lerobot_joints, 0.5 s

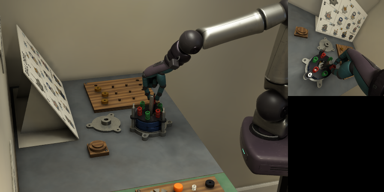R joints -41 -2 -23 105 -26 47 44, 490 86 95, 0 0 -100, 97 -24 0, 4, tips 15 33 124, 16 59 126, 7 44 64, -10 42 58, -21 41 52. Torso joints 494. Base. Camera 454 1466 844, 4 -88 -48, -100 -6 3
{"j1.pos": -41.0, "j2.pos": -1.7, "j3.pos": -23.3, "j4.pos": 105.1, "j5.pos": -26.3, "j6.pos": 46.7, "j7.pos": 44.4, "grip.pos": 4, "thumb_x.pos": 15.1, "thumb_y.pos": 32.5, "thumb_z.pos": 124.5, "index_x.pos": 15.6, "index_y.pos": 58.7, "index_z.pos": 126.3, "middle_x.pos": 6.8, "middle_y.pos": 44.4, "middle_z.pos": 64.1, "ring_x.pos": -10.0, "ring_y.pos": 41.9, "ring_z.pos": 57.5, "little_x.pos": -21.4, "little_y.pos": 40.9, "little_z.pos": 52.0, "t1.pos": 493.7, "forward.pos": 0.0, "left.pos": 0.0, "turn_left.pos": 0.0}

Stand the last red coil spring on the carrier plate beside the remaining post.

{"j1.pos": -40.7, "j2.pos": -0.9, "j3.pos": -23.4, "j4.pos": 106.4, "j5.pos": -26.6, "j6.pos": 44.8, "j7.pos": 45.1, "grip.pos": 0, "thumb_x.pos": 16.1, "thumb_y.pos": 41.1, "thumb_z.pos": 122.3, "index_x.pos": 16.9, "index_y.pos": 50.0, "index_z.pos": 123.7, "middle_x.pos": 6.7, "middle_y.pos": 44.4, "middle_z.pos": 63.9, "ring_x.pos": -10.5, "ring_y.pos": 41.4, "ring_z.pos": 58.2, "little_x.pos": -21.1, "little_y.pos": 40.9, "little_z.pos": 51.9, "t1.pos": 493.7, "forward.pos": 0.0, "left.pos": 0.0, "turn_left.pos": 0.0}
